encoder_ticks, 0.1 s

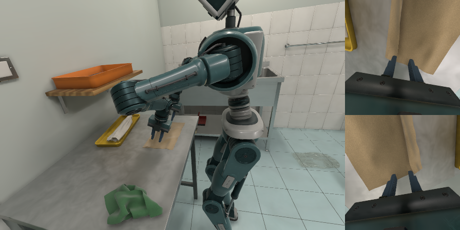R joints 70 40 -107 121 40 -75 5, 380 -132 867, 34 -1 -94, 94 -2 34, 32. L joints 80 33 -118 120 43 -69 12, 380 108 868, 34 -1 -94, -94 1 -34, 32. Torso joints 471. Base. Camera 66 767 1330, 28 -86 -42, -96 -26 -10
2842,2508,834,3430,2501,1200,2101,32,2959,2421,708,3412,2543,1262,2185,32,471,0,0,2048

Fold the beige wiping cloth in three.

2865,2517,848,3446,2607,1195,2071,32,2983,2428,724,3423,2653,1262,2141,32,472,0,0,2048
